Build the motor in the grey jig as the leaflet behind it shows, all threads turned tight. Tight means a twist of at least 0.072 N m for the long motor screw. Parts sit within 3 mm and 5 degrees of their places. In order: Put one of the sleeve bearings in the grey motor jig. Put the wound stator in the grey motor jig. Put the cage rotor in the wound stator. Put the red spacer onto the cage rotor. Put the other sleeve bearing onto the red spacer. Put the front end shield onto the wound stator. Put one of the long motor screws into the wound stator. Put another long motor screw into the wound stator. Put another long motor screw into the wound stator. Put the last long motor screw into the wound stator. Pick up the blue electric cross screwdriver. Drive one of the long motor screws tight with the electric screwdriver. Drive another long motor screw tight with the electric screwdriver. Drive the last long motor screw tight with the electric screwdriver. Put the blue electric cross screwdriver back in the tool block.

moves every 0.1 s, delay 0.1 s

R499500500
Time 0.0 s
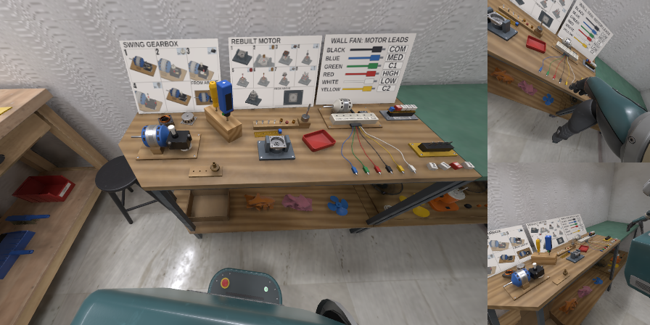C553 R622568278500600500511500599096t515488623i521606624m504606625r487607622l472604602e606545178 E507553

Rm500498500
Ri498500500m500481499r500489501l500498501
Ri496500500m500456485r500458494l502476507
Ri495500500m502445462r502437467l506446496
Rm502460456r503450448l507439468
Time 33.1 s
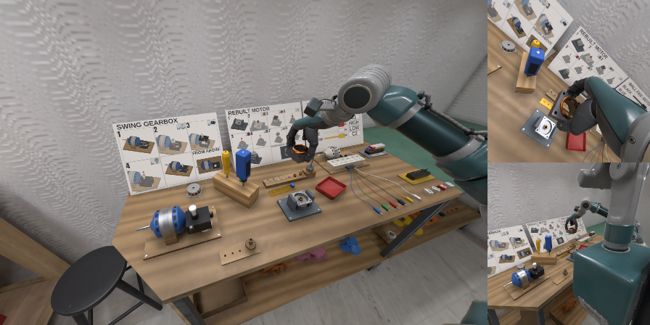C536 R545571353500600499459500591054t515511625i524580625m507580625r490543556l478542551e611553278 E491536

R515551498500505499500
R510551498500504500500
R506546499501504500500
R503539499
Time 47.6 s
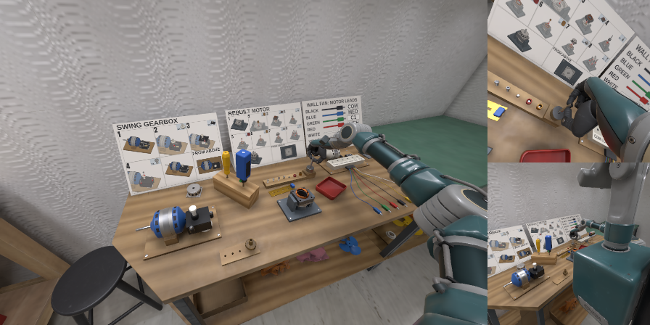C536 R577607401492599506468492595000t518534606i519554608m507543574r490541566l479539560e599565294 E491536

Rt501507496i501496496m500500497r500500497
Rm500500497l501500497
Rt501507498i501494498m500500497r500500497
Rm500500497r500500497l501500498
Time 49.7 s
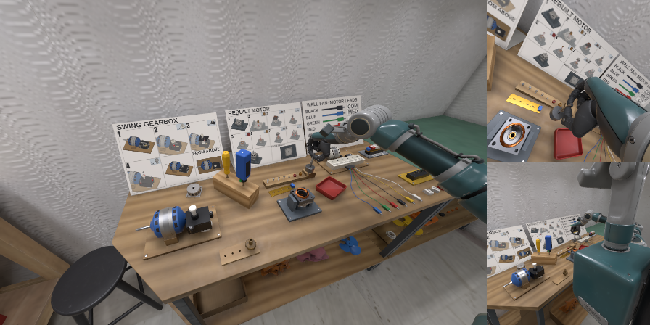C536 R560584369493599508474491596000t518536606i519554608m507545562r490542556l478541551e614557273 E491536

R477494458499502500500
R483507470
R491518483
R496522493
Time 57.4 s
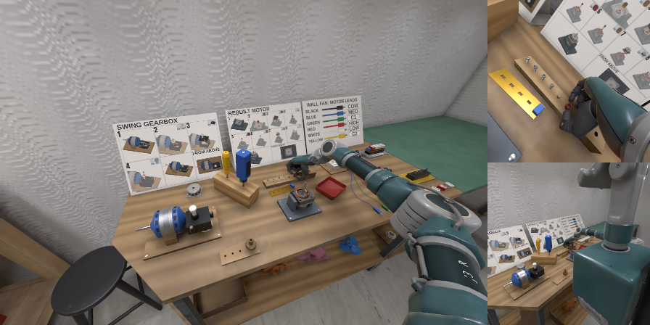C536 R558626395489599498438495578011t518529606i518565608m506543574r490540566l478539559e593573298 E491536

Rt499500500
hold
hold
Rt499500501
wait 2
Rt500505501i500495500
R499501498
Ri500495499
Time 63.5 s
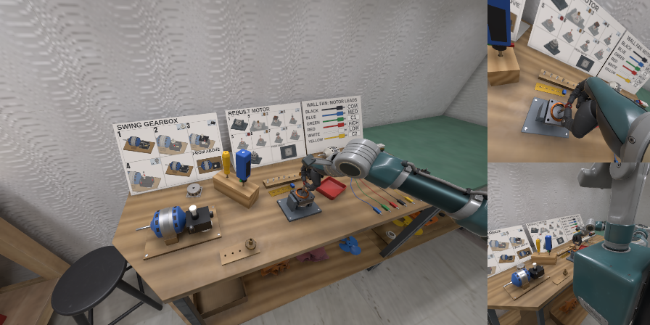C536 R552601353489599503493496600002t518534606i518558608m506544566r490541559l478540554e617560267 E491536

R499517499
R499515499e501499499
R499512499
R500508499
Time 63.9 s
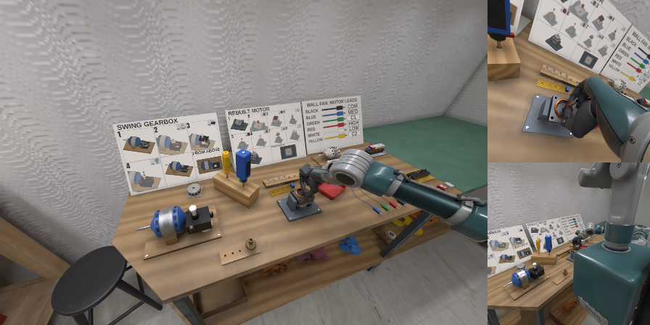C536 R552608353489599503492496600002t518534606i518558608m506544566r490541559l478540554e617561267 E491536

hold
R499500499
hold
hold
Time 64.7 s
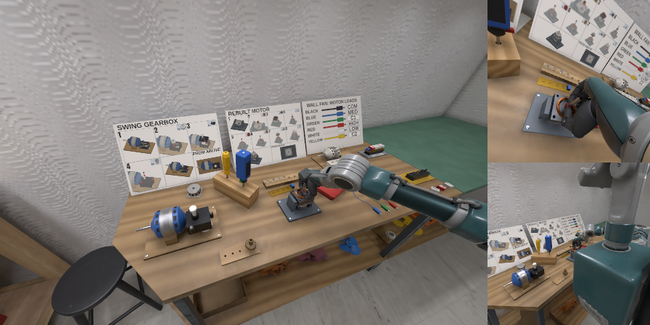C536 R552610353489599503493496600003t517534606i518559608m506544566r490541559l478540554e617561267 E491536

Rt500497500i500502499
Rt500497501i500502500
Rt500497500i500504500
Ri499504500m500499504r500500502l500500502
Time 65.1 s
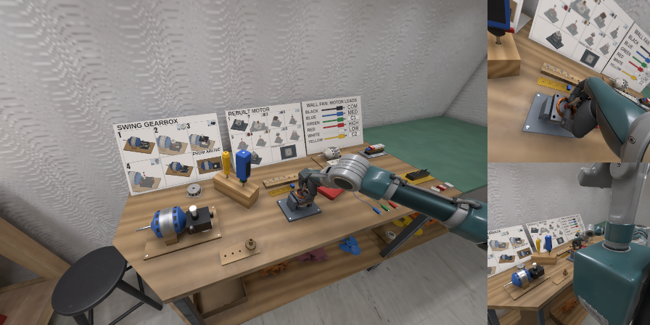C536 R552610353489599503493496600008t517530606i518561608m506544566r490541559l478540554e617561267 E491536

Rm500499505r500500503
Rm500500506r500500504
R499498499l500500502
R499492499r500500502
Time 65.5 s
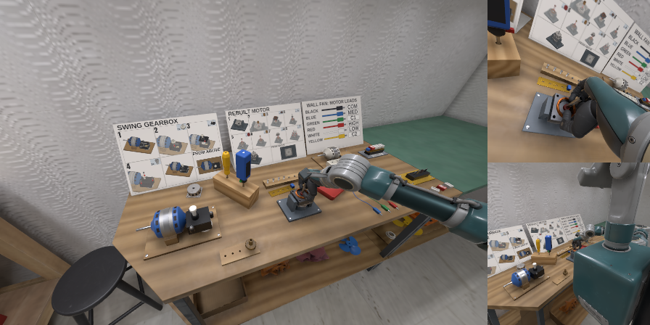C536 R552610353489599503493496600010t518529606i517565608m506543572r490541563l478540556e617561267 E491536

R499484499m500500502r500500502l500500502
R499475499
R500470500
R502472510500497500500r500499501
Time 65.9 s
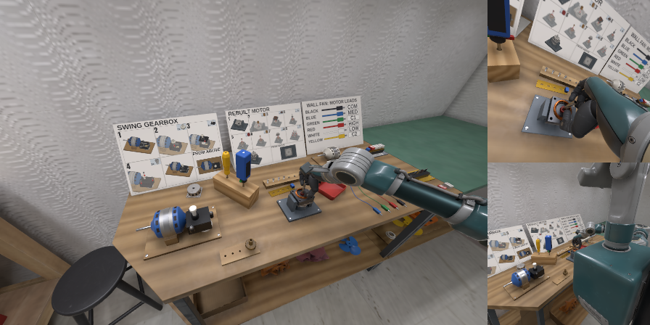C536 R552602353489599503493496600010t518529606i517565608m506543574r490541565l478540558e617560267 E491536

R505481522500494500500l501499501
R509499535500490500500r500499501
R512516543500488500500
R514525546501488500500l500499501e487504526
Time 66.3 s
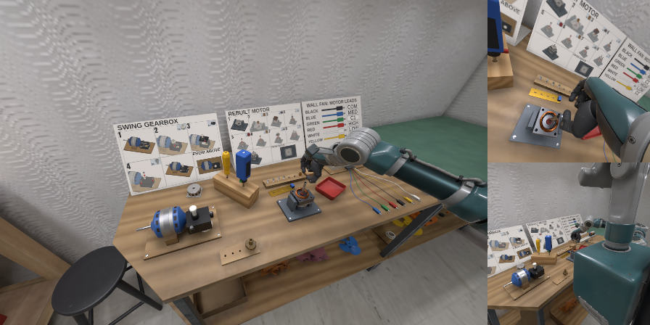C536 R556598364489599502482496598010t518529606i517565608m506543574r490540566l479539559e613561275 E491536

R513527546501488499500
R513526545501488499500
R512528542501488500500
R510527536501490500500
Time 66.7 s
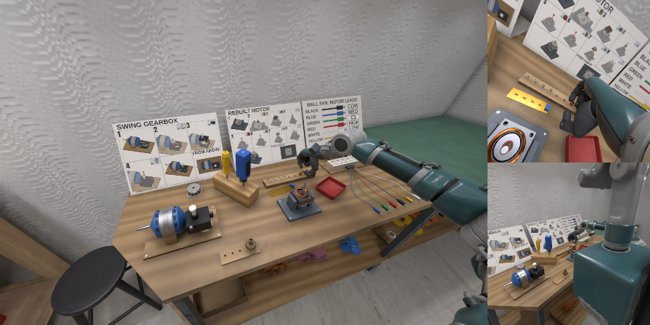C536 R562610386489599499462496592010t518529606i517565608m506543574r490540566l478539560e605563287 E491536

R508524529501492500500
R505520520501493499500
R503516511501495499500
R501509504
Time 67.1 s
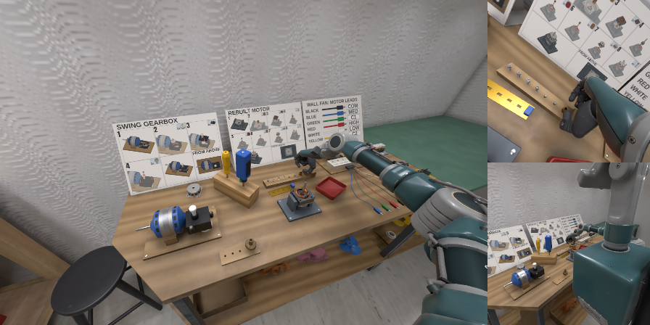C536 R565618396489599499453496588010t518529606i517565608m506543574r490540566l478539560e596568296 E491536

hold
R499500499
hold
hold
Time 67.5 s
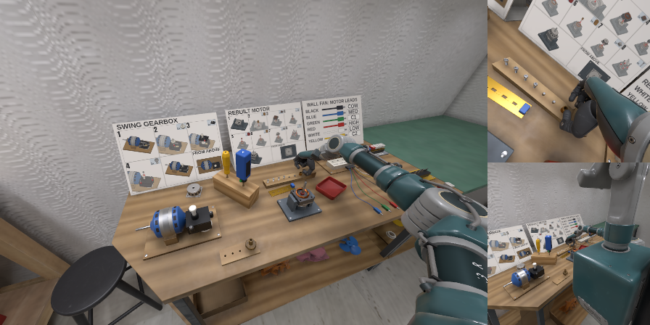C536 R565620397489599499452496588010t518529606i517565608m506543574r490540566l478539560e596569296 E491536

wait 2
R499500498
R500504497
R500507497
R499508498
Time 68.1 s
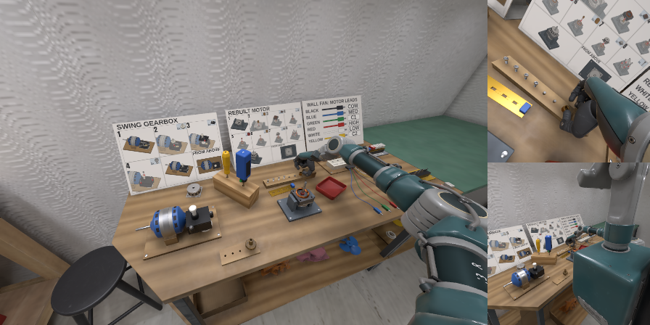C536 R566622397489599499452496588010t518529606i517565608m506543574r490540566l478539560e596570296 E491536

R499508499
R499507499
R499505499
R499504499
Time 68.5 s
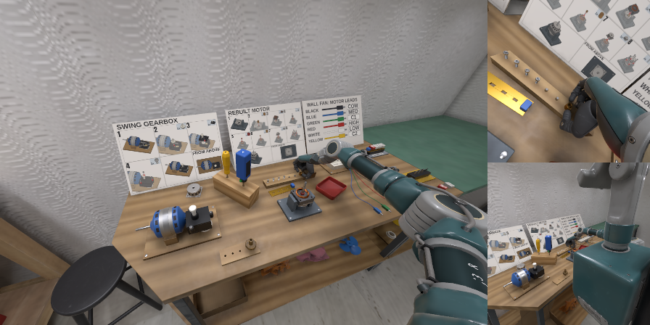C536 R565626397489599499452496588010t518529606i517565608m506543574r490540566l478539560e595571296 E491536

R499503498
Rt500500501
hold
hold
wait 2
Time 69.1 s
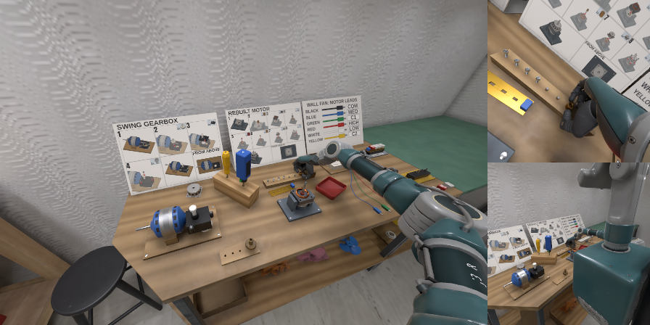C536 R566626397489599499452496588010t517529606i517565608m506543574r490540566l478539560e595572296 E491536

Rt500504501i501495500
hold
R499501499i501495500
R499500499t500502500i500497500
Rt500502500
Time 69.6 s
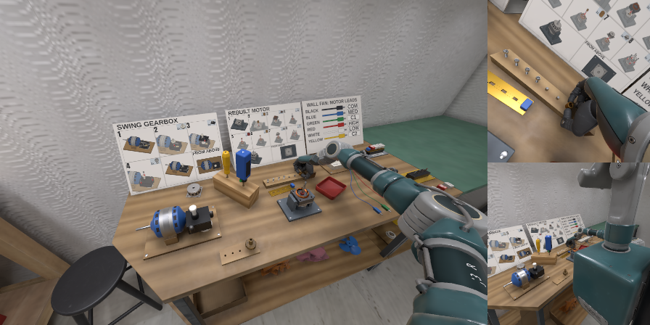C536 R566626397489599499452496588004t517533606i518560608m506543574r490540566l478539560e595572297 E491536

Rt500499500
Rt500500499i500497498m500500499r500500499l501501499
Rm500500497r500500497l501501497
Rt501502499i501496498
Rm500500497r500500497l500500497
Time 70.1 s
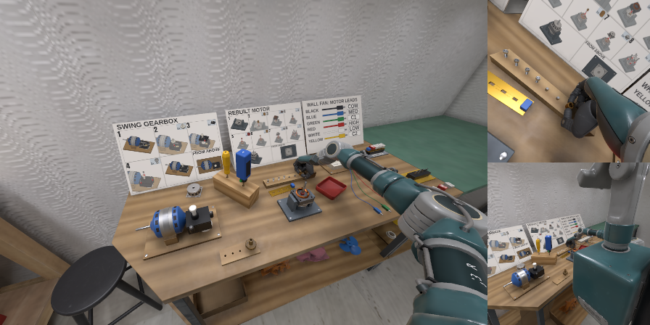C536 R566626397489599499452496588003t517533605i518558607m506544572r490540564l479540557e595572296 E491536

Rt500502500m500500497r500500497l500500498
Ri500497499m500500497l500500498
Rm500500497r500501498l500501498
R499496499r500501498
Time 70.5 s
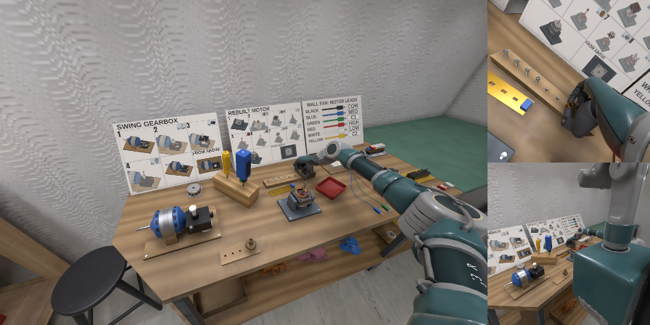C536 R565626397489599499452496588002t518534606i518558608m506544568r490540561l478540555e595572296 E491536

R499490499
R499482497
R498476493
R495473485
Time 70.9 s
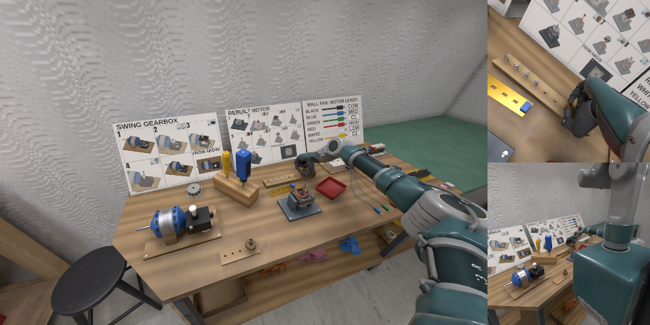C536 R565618395489599499452496588002t518534606i518558608m506544567r490541559l478541554e597569295 E491536

R492472476500501500500
R490471468500502500500
R488471463500502500500
R487471460500502500500
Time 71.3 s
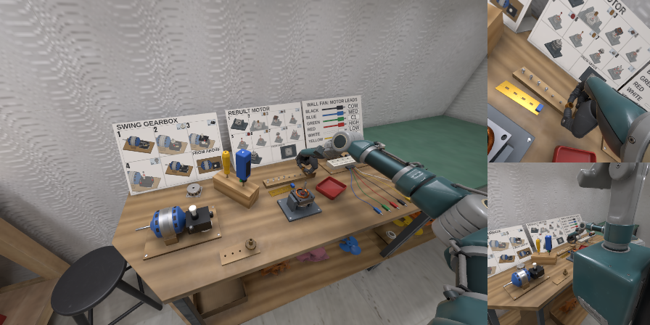C536 R561608383490599500455495589002t518534606i518558608m506544567r490541559l478541554e606564285 E491536

R487472458500502500500
R487472458499502501500
R487474459499502501500
R488478463
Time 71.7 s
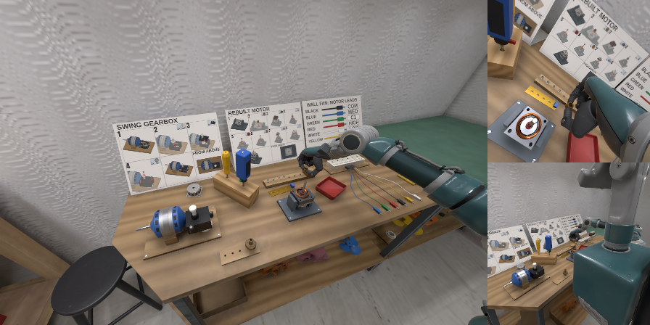C536 R556595364489599501458495591002t518534606i518558608m506544567r490541559l478541554e613561274 E491536

R489482467499501500500
R491489473499501500500
R493495480
R496499487
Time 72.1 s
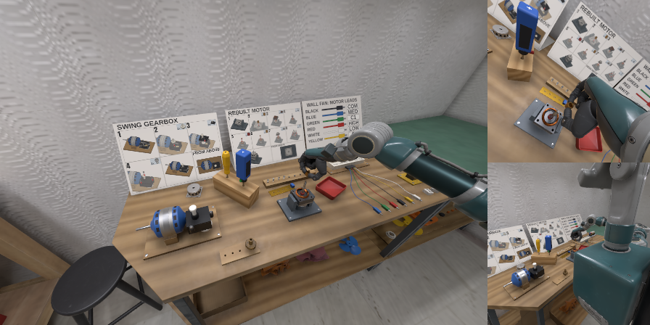C536 R553592354489599500459495591002t518534606i518558608m506544567r490541559l478541554e616559268 E491536

hold
hold
hold
hold
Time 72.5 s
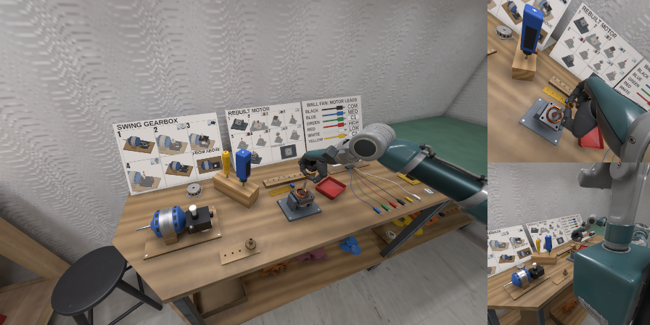C536 R552592353489599500459496591002t518534606i518558608m506544567r490541559l478541554e617559267 E491536

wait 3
R498502498
R498505497500500499500
R498507498
R499507499
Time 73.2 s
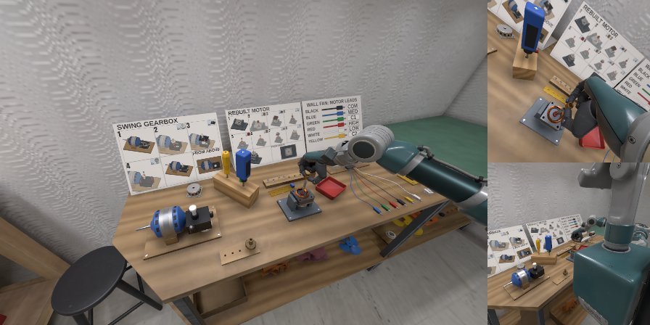C536 R552594353490599500459496591002t518534606i518558608m506544567r490541559l478541554e617559267 E491536

R499507499
R499506498
R499505498
R499504499
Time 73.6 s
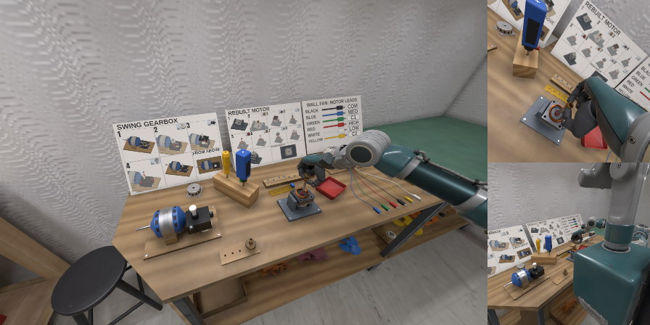C536 R552597353490599500459496591002t518534606i518558608m506544567r490541559l478541554e617560266 E491536

R499504499
R499505499
R499507499
R499509499
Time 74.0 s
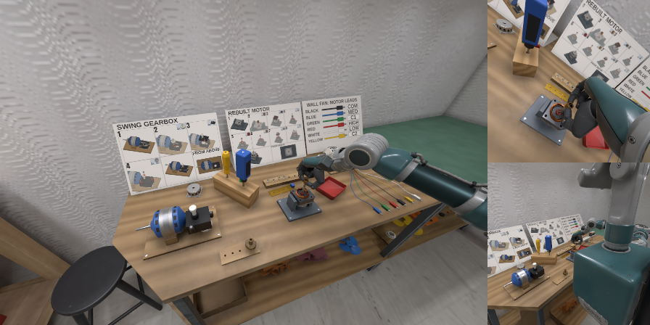C536 R552599353490599500459496591002t518534606i518558608m506544567r490541559l478541554e617560266 E491536

R499513499
R499516499
R499517498500500499500
R499515498
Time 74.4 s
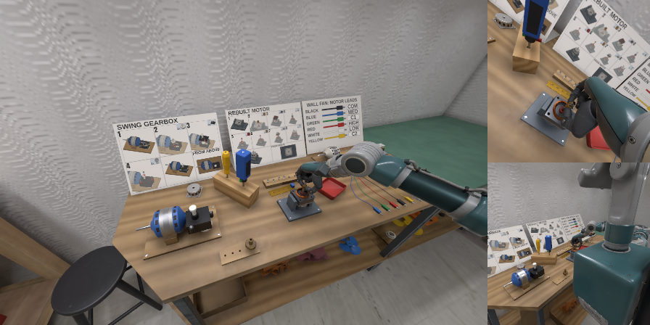C536 R552606353490600499459496591002t518534606i518558608m506544567r490541559l478541554e617561266 E491536

R499512499
R499508499
hold
hold
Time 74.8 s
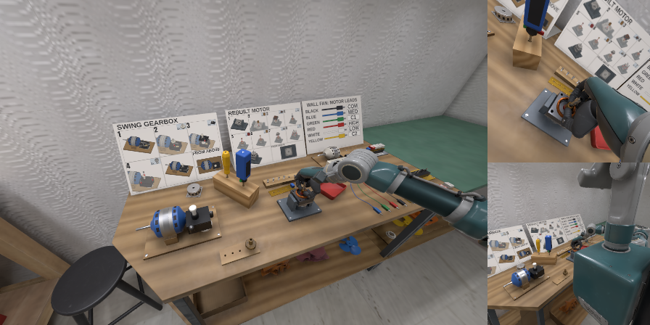C536 R552610353490600499459497591002t518534606i518558608m506544567r490541559l478541554e617562266 E491536

hold
Rt500501499i500498499e501497500
Rt500500499i500499500
Rt500499500i500501500
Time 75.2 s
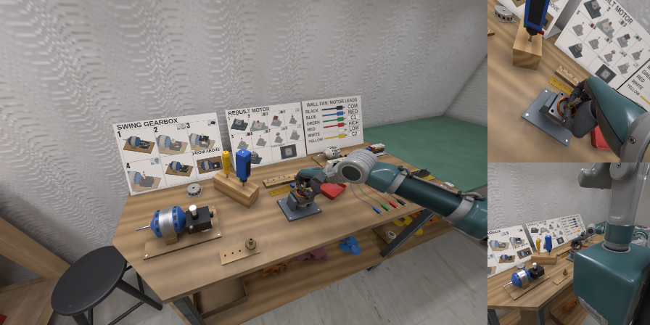C536 R552609353490600500459496591003t518534606i518559608m506544567r490541559l478541554e617561266 E491536

Rt500498500i500502500
Rt500497501i500503500
Rt500497500
Rt500497500i499504500m500500502r500500502l500500501
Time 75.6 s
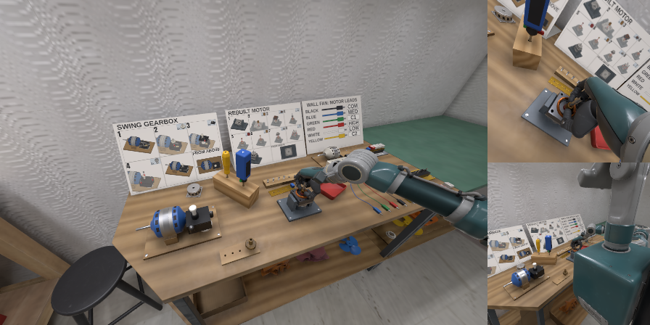C536 R552609353490600499459497591007t518530606i518562608m506544567r490541559l478541554e617561266 E491536

Rm500500504l500500502
Rm500500505
Rm500500504r500500502l500500502
R499495499r500500502
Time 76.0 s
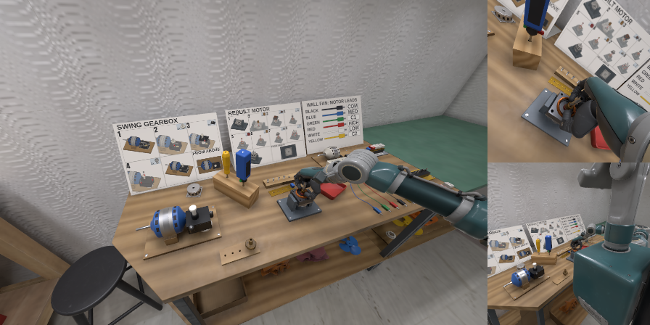C536 R552609353490600499459497591010t518529606i517565608m506543572r490541562l478540556e617561266 E491536

R499488499m500500502r500500502l500500502
R499479499r500500502
R499471499r500500502
R497464499r500500502l501500501
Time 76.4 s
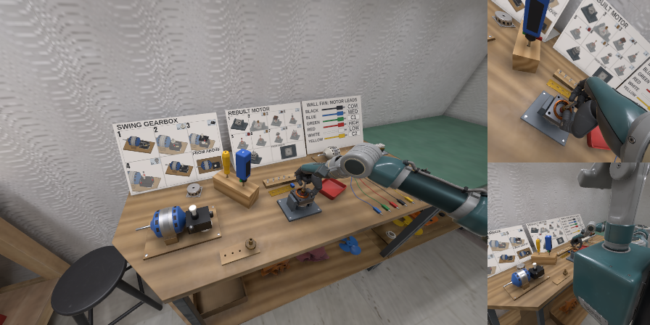C536 R552602353490600500459496591010t518529606i517565608m506543574r490541564l478540558e617560266 E491536

R493457500
R482455502
R469458505499501499500l500499501e486491528
R458465507e480489537
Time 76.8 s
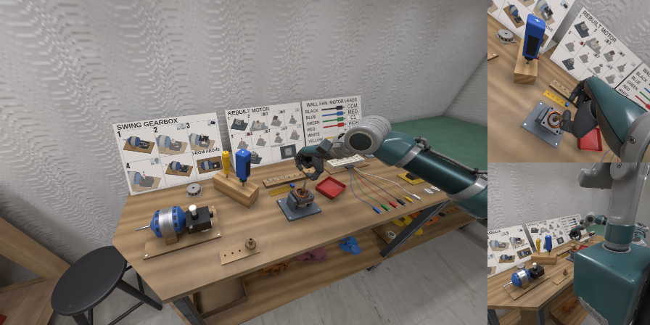C536 R545584354491600499459497591010t518529606i517565608m506543574r490541566l479540559e613557274 E491536

R451471509500501499500e476488539
R448477509500501499500
R447480508500501499500
R446484508501501499500
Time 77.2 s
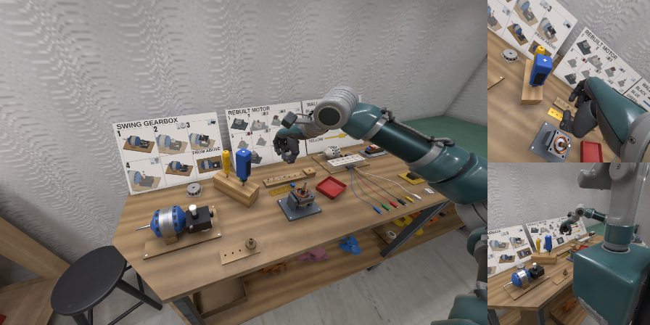C536 R524573358492600499460498592010t518529606i517565608m506543574r490541566l478539559e601552291 E491536

R445486509501501499500
R445487509500501499500
R445488509500501499500
R445490509501501499500e455485526
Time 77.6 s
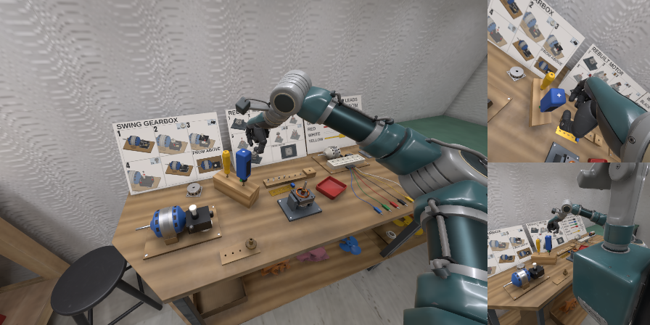C536 R501567363494600499462499592010t518529606i517565608m506543574r490541566l478539559e584547306 E491536

R444492509501501499500
R444495509501502499500
R444501509
R446508509501501499500
